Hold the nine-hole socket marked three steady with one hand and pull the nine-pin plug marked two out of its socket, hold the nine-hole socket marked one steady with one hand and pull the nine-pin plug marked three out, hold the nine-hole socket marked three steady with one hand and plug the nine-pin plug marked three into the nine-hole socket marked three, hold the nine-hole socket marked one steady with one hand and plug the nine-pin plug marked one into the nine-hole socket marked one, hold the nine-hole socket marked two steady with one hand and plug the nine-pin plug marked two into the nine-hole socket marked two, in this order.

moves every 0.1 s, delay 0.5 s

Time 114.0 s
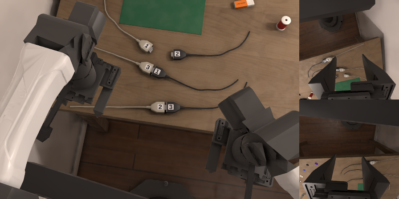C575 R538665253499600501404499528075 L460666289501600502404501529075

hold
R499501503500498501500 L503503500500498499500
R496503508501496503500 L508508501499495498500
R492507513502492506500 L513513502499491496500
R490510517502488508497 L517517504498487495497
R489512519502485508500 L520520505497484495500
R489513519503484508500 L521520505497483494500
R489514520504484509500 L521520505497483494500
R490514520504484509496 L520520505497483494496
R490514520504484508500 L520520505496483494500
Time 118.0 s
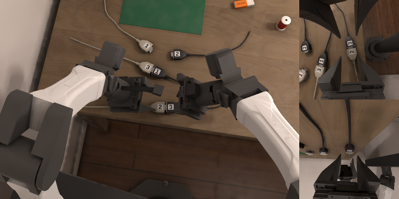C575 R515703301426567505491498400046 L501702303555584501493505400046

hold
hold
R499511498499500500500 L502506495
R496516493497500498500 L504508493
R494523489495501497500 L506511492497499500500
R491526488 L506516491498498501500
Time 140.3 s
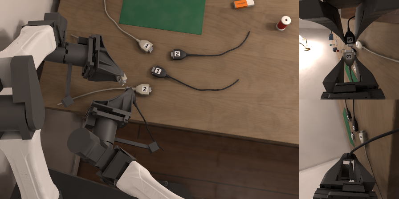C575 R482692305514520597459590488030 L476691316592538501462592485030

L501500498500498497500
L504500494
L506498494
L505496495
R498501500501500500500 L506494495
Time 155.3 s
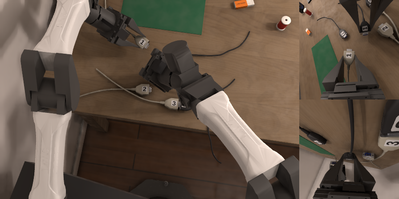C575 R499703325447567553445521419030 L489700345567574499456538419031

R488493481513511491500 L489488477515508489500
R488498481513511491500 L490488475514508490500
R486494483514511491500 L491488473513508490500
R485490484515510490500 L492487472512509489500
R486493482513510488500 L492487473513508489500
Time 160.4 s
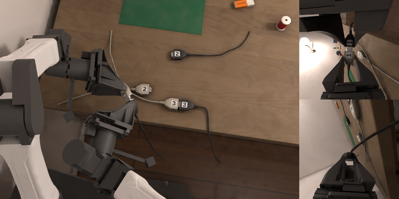C575 R484692298522518596449586496030 L479692306595530498470594485031

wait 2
R477477520506492518500 L509504466483509505500
R471468525508489523500 L510508460479511507500
R466458531510486528500 L511510447472514509500
R462449536512483532500 L513512434466515509500
R459442538513482535500 L515510427463516510500
R458437540514481536500 L515508426462517510500
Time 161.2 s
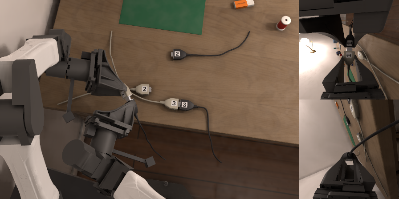C575 R484691299521517596449586496030 L479692306595531497469594485031

R457437540514481536500 L515508426462517510500
R458439539513481535500 L514507428463516510500
R462447535511484531500 L513507437467514509500
R468459529509487525500 L512507448473511507500
R475471522507490519500 L510507461479508505500
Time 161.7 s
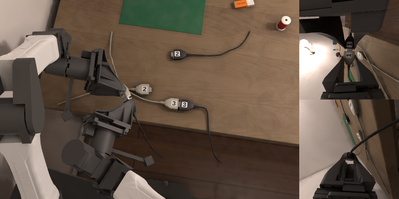C575 R483690300520516597445584497030 L479693304594533494466593484031

R482482515504493513500 L508506474486506503500
R490492507502496506500 L505505485492503501500
R497501500500499499500 L502503497498500500500
R504509492499502493500 L498500509504498498500
R509515486497504488500 L495497518510496497500
R512515487498505487500 L494497519511496497500
R511514488498504488500 L497498517510497498500
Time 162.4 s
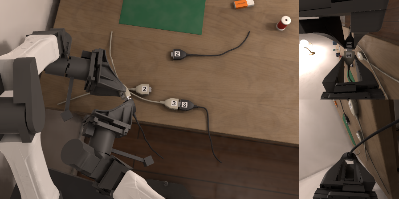C575 R483691299520517596446584496030 L479692305594533494467593485031

R506509493500502494500 L499502509505499499500
R501505497500501499500 L501504501502500501500
R500504498500501499500 L501504500501500501500
R500504497500501499500 L501504501501500500500
hold
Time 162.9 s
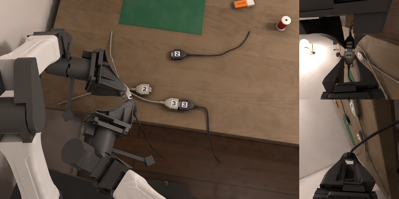C575 R483691298521518596449586495030 L479691306595531496469594486031

R500502498
hold
hold
hold
L500502501501500500517
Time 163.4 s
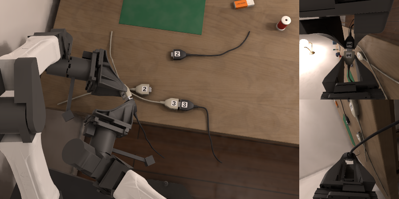C575 R483692298521518596449586495030 L479692306595532495468594485031

hold
L501502501
hold
R501500499 L499502501
R503495502501500500500 L496501501500500500500
R505493503501500501500 L493500501499500501500
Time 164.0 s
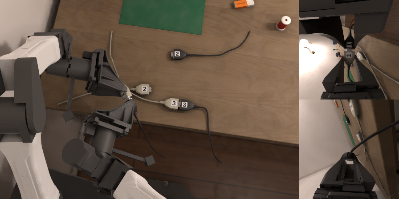C575 R483692298521518596449586495030 L479692306595532495468594485036

R508496502500500501500 L490499502
R511495502499500502500 L489499503
R511493505498498506500 L490499502
R509490508497496511500 L491499501
R507489511494494513500
R506492512491493514500 L497502501499499501500
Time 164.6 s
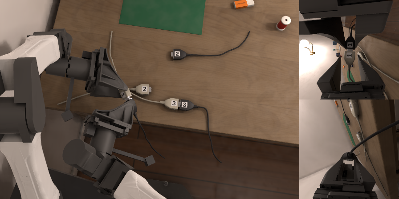C575 R483692299521517596448586496030 L478692306595532495468594485048

R507496515488492513500 L498500503498497502500
R510501517487491512500 L500499506496495504500
R511502519488491512500 L503498509493494507500
R511499520488492512500 L506496516492492509497
R509493523489491513500 L511494526493490510500
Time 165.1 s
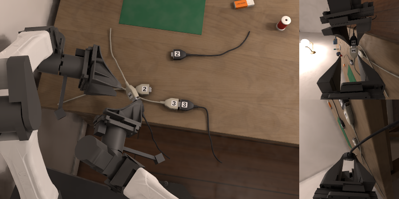C575 R488696300515524596445583488030 L475690306595532496468593485048

R509491525489491513500 L517495531492490510500
R509498524488491513500 L522502532489489510500
R509501524488492513500 L524506534488489509500
R508498525488492513500 L525506535488489509500
R510500525488491512500 L525507534488489509500
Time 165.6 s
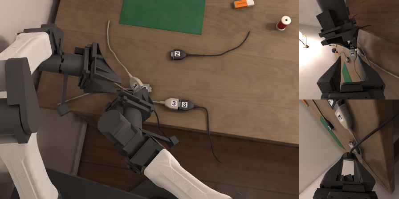C575 R491699310493546588434564461030 L475690310592538500463589472047

R512509522487491510500 L526509532488488509500
R513518518486490508500 L526511530487488509500
R512522514486490508500 L528512528486488510500
R510519510487490509500 L528512526485489510500
R507516507488491510500 L528512525485489510500
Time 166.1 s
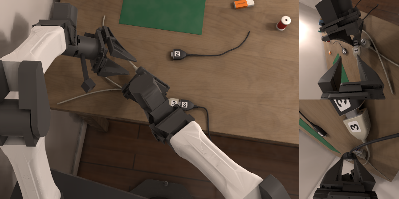C575 R496702318472560575433543440030 L484690324586550507459577451045

R504512506491493509500 L528512525486489510500
R503511504494495506500 L529514523487489510500
R503511503496497504500 L529515521487489509500
R503515501 L528516518486489509500
R502516499498499500500 L527517515486488509500
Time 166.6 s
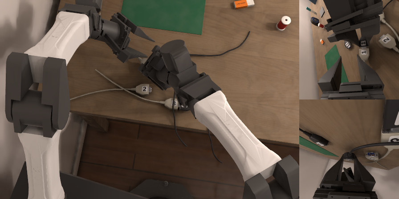C575 R500706328448567553440515422030 L498693340575565512462557427045

R501514499 L527519512487487508500
L527520509488486508500
L525521504488486507500
L520519499489487507500
L514517495489488506500
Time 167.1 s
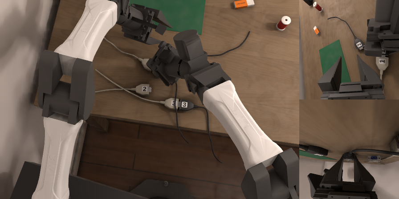C575 R501710330438566542445501417030 L511695353563577511471537412045

L509514495491490505500
L506514494493493505500
L504513494494495504500
L502512495495497503500
L502514494495498503500
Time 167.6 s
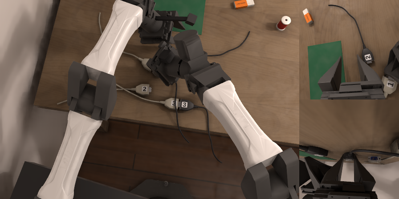C575 R501710330438566542445501417030 L524700359553584512489521403045

hold
hold
hold
R500500500500500500500
hold
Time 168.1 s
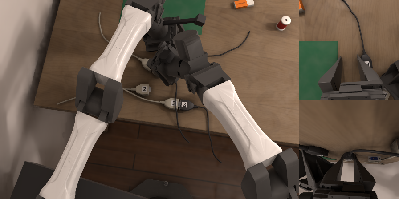C575 R501710330438566542445501417030 L527700359550586513500515401045

hold
hold
R501501500500500500514
hold
hold
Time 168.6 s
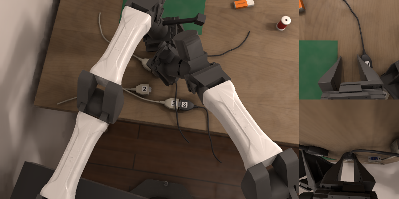C575 R501709330438566542445501416030 L528695361551584517501519402045

hold
R501499500
R502491499
R505481498500499500500 L498523486493500505500
R509472495 L499509487496502504500
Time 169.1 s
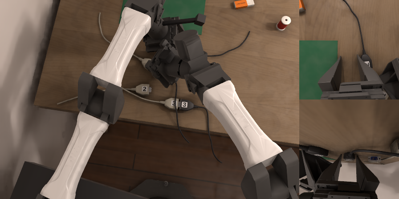C575 R501709330438566542445501417044 L528695361552584517501520402045

R513465494 L499491487501503502500
R521463491503500501500 L497481482502504502500
R527467489 L494480476501505502500
R529474484 L493488473500505502500
R526481483503499501500 L493495473500504502500
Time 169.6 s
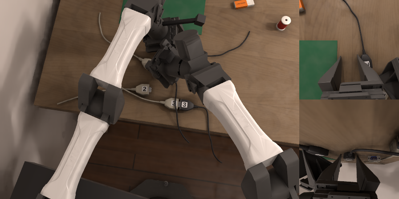C575 R502708330438566542445501416044 L527700359550586513501514401045

R518487484 L496497481500503502500
R511490490 L498496490501503501500
R506491496 L500494496
R504490499 L501492499
hold
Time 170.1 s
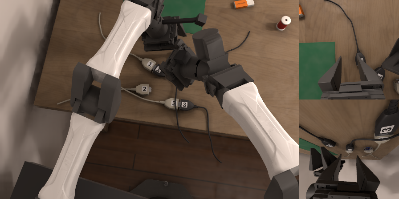C575 R510699325438566542445501417044 L523702350546589504496507400045

hold
hold
hold
R501488502 L498487503505500497500
L495490504504500496500
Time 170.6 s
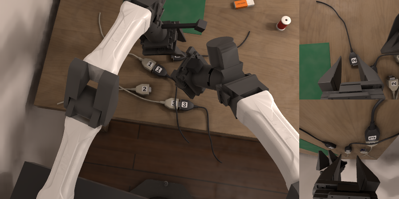C575 R517698319438567542445501416044 L521705341543590498493501400045

L496495503
L495498503
L495504502503500498500
L495515500500500499500
L496514499
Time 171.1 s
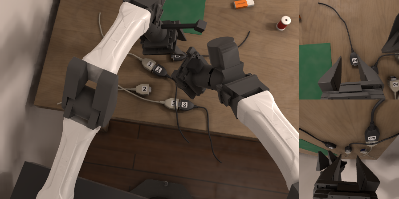C575 R518698319438567542445501417044 L519708340542591496493499400045

L497513497
L495516495
hold
L493521490496501504460
L492524488495501505460
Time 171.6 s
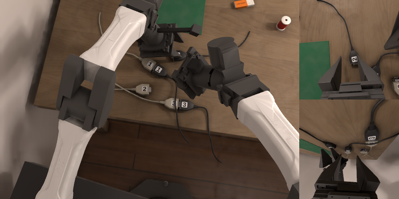C575 R518698319438567542445501417044 L518712340544590497493500400045

L491527486495500506460
hold
L488532491496499508500
hold
hold
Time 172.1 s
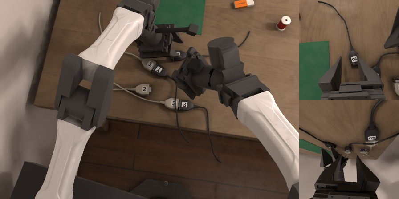C575 R518698319438567542445501417044 L519709342549587500493504400041

hold
L491515497499499507500
L496497504503499505500
L500491503502499503500
L503490501500499502510
L503498499498499503506
L502506500498498505513
L501510500497497507500
L500509499496497507536
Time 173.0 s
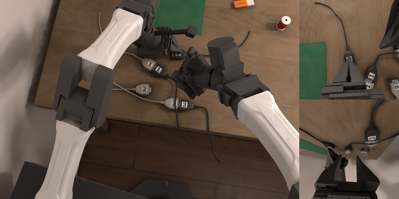C575 R518698319438567542445501417044 L520706342551586500492505400000

L500509498496497506500
L499509497496498504500
hold
hold
L501507498498499502500
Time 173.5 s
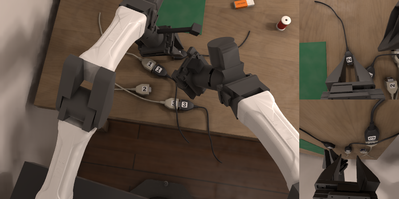C575 R518698319438567542445501417044 L521704342547588499495502400033

L500507499
hold
L500506499500500501500
L497502503503500500500
L494500507506500500500
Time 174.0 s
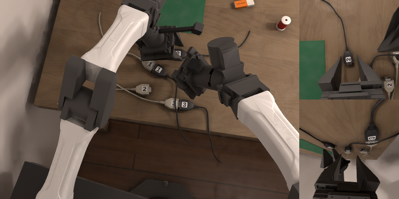C575 R518698319438567542445501417044 L521705341544590497496499400045

L494500505506500500500
L494500505506500499500
L494504504504499499500
L494510503502499501500
L494512502
L493512503
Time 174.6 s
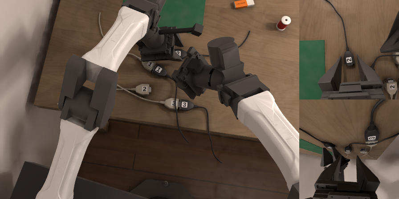C575 R518698319438567542445501417044 L520707342544590499497501400045

L493512503
L494512503501499503460
L493512503501499504460
L494512503501499504460
L494512502501499503490
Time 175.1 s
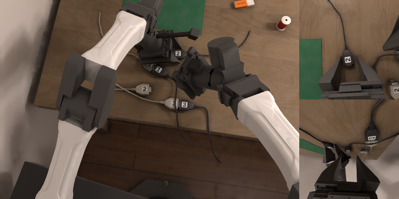C575 R518698319438567542445501417044 L519710342546589500497502400045

L493511503501499503490
L494512502501499504490
hold
hold
L494512502
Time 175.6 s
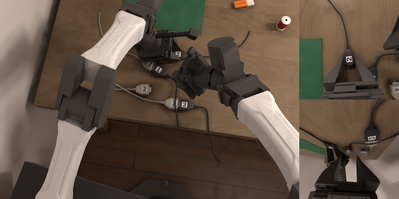C575 R518698319438567542445501417044 L519710342547588500496502400030

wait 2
R509491501502498501500 L498497502502499503500
R520493500501497500500 L503483501503500502500
R535495502500496500500 L506472497503503501500
R545497503500495500500 L511465493503508499500
R550505501499495500500 L515470491503513498500
R548514498497495500500 L516481489503517498500
R538513497497496501500 L516495486501519499500
R527511497498497501500 L514509483499519501500
R518509498498498501500 L511521480497517502500
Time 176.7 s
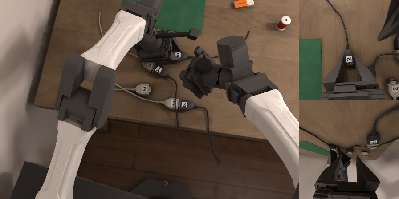C575 R524699319437567540447501415044 L520708340546589498495500400030

R510509496 L507528480496514502500
R505508496 L504530484496510502500
L503525490
R501507498 L502516495
L503513497
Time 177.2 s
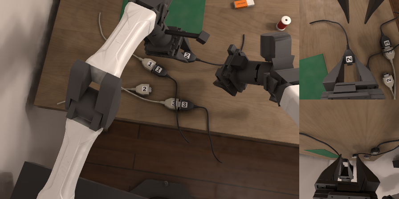C575 R544701321435567535453500412044 L526699336546589492470507405030

L504510499
L503511497
hold
hold
R496506500 L502511497501502500514
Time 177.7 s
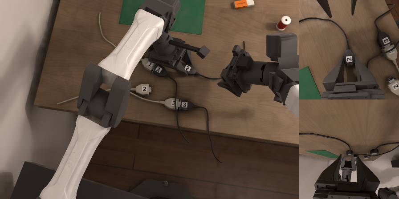C575 R547701320434567534453499412044 L527710330542589482458501409030

R490505501497500500500 L503508497
R488504504 L504494498501500500500
R485504506 L507479501502499499500
R483504507 L506469498501498499500
R482505507 L503464498501497498500
R482505507498500499500 L492463503503494496500
R484506507 L481469506504492494500
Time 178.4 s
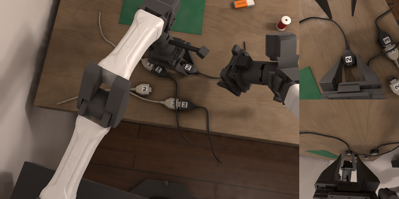C575 R545702321434567534453499412044 L527710330542589482457502410044

R485506506498500499500 L470478505503489493500
R484506506 L462486502502487493500
R484507505 L458491494501486494500
R484508505 L459492488501486494500
R485510504497500500500 L459493481501487494500
